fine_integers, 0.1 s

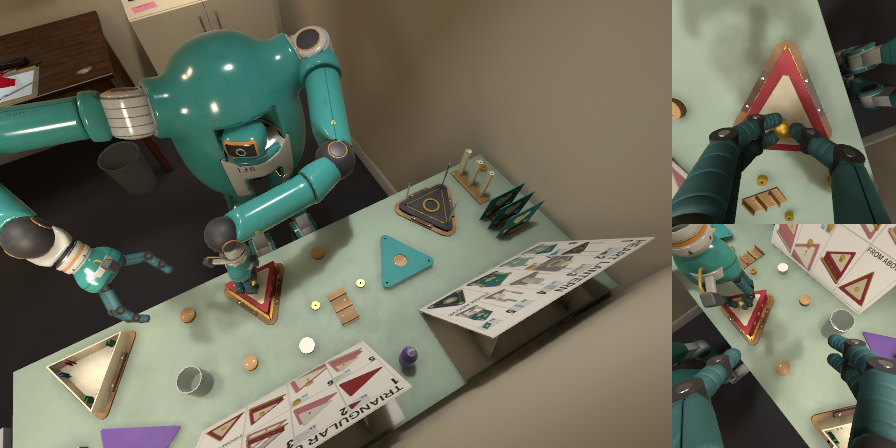R 398 -346 211, 38 44 -82, 76 -65 1, 97, tips 0 -57 145, 12 56 147, -12 57 146. L 412 -158 79, 1 -1 -100, -86 51 -1, 8, tips 0 14 145, 12 -10 146, -12 -12 147. Base. Camera 831 -95 886, -49 22 -85, 48 88 -5
39802,-34554,21146,-25191,-11710,-8069,9653,0,-5726,14519,1151,5587,14666,-1151,5687,14622,41184,-15772,7857,-15530,27270,-169,803,0,1395,14496,1151,-994,14603,-1152,-1243,14676,0,0,0

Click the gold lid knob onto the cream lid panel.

39787,-34544,21130,-25191,-11710,-8061,9658,0,-5766,14524,1152,5551,14657,-1151,5651,14627,41174,-15782,7552,-15531,27272,-171,0,0,191,13995,1151,-118,14264,-1151,-156,14280,25,11,4
